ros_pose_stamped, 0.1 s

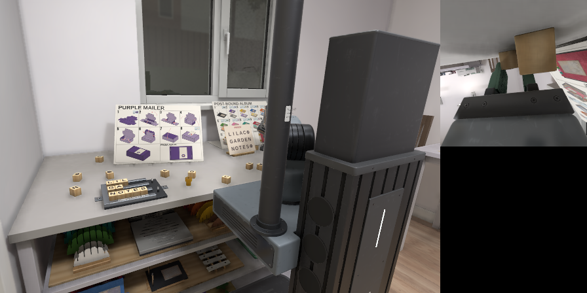R 643 -486 776, 24 -78 -58, 96 29 1, 29. Base. Camera -454 525 1119, 85 -47 -26, -48 -88 3
pose: {position: {x: 0.6428, y: -0.4859, z: 0.7758}, orientation: {x: 0.531, y: 0.712, z: -0.271, w: 0.371}}
gripper: {position: 0.0286}
base: {forward: 0.0000, left: 0.0000, turn_left: 0.000}

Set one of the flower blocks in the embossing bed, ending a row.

pose: {position: {x: 0.6410, y: -0.4799, z: 0.7836}, orientation: {x: 0.531, y: 0.712, z: -0.271, w: 0.371}}
gripper: {position: 0.0223}
